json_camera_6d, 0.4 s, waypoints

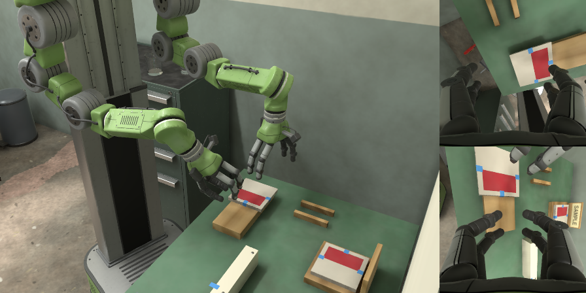R 25 121 1154, 58 68 44, 73 -19 -66, 33, tips 19 -25 146, 18 25 147, -18 25 146, -18 -25 146. L 154 50 1249, 2 85 53, -78 35 -52, 121, tips 18 69 147, 18 -68 147, -18 -69 147, -18 69 147. Base. Camera 1633, -2 -85 -53
{"right": {"position": [0.025, 0.121, 1.154], "rotation": [0.365, -0.708, 0.604, 0.726, -0.190, -0.661], "gripper": 0.033, "thumb": [0.019, -0.025, 0.146], "index": [0.018, 0.025, 0.147], "middle": [-0.018, 0.025, 0.146], "ring": [-0.018, -0.025, 0.146]}, "left": {"position": [0.154, 0.050, 1.249], "rotation": [0.625, 0.403, -0.668, -0.780, 0.348, -0.520], "gripper": 0.121, "thumb": [0.018, 0.069, 0.147], "index": [0.018, -0.068, 0.147], "middle": [-0.018, -0.069, 0.147], "ring": [-0.018, 0.069, 0.147]}, "base": [0.000, 0.000, 0.000]}

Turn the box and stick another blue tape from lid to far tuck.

{"done": true}
